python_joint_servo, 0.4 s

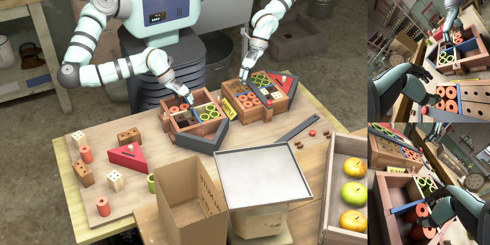R joints 57 52 -62 130 62 -84 85, 405 -63 101, -2 7 -100, 87 50 2, 39, tips 12 13 105, 20 65 105, 6 65 105. L joints 88 78 -86 122 95 -44 28, 456 161 179, 0 -1 -100, -63 78 0, 39, tips 13 -13 105, 20 -65 105, 5 -65 105. Torso joints 249. Base. Camera 1480 -457 1107, -68 25 -69, 38 93 -4
right.servo_j([1.000, 0.899, -1.088, 2.273, 1.076, -1.466, 1.492])
right.gripper.move(0.039)
right.move_thumb(0.012, 0.013, 0.105)
right.move_index(0.020, 0.065, 0.105)
right.move_middle(0.006, 0.065, 0.105)
left.servo_j([1.541, 1.369, -1.492, 2.129, 1.655, -0.776, 0.489])
left.gripper.move(0.039)
left.move_thumb(0.013, -0.013, 0.105)
left.move_index(0.020, -0.065, 0.105)
left.move_middle(0.005, -0.065, 0.105)
torso.move(0.249)
base.move(0.000, 0.000, 0.000)

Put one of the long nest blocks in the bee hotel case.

right.servo_j([0.995, 1.039, -1.032, 2.324, 1.150, -1.460, 1.504])
right.gripper.move(0.045)
right.move_thumb(0.012, 0.010, 0.105)
right.move_index(0.020, 0.068, 0.105)
right.move_middle(0.006, 0.068, 0.105)
left.servo_j([1.542, 1.368, -1.492, 2.130, 1.653, -0.777, 0.492])
left.move_thumb(0.012, -0.013, 0.105)
left.move_index(0.020, -0.064, 0.105)
